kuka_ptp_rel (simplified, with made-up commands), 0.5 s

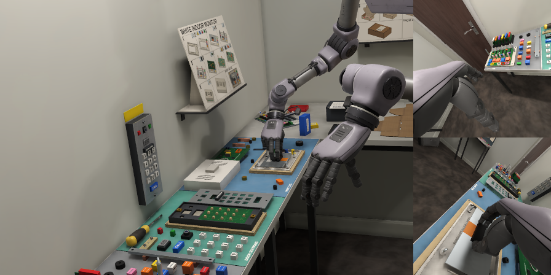R joints -21 32 88 71 -47 -69, 281 -390 38, 0 1 -100, 70 72 1, 41, tips 15 19 124, 23 75 125, 5 75 125, -12 42 56, -28 39 51. L joints 22 23 85 23 -71 -2, 592 425 283, 0 0 -100, -100 0 0, 96, tips 15 12 123, 26 -105 124, 5 -106 125, -16 -106 122, -40 -102 103. Torso joints 734. Base. Camera 1113 1197 706, -31 -90 -30, -93 36 -11

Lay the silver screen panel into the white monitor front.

R: PTP_REL {A1 -0.86, A2 -0.09, A3 -0.54, A4 1.80, A5 2.63, A6 -3.61}
R: GRIP(26.5)
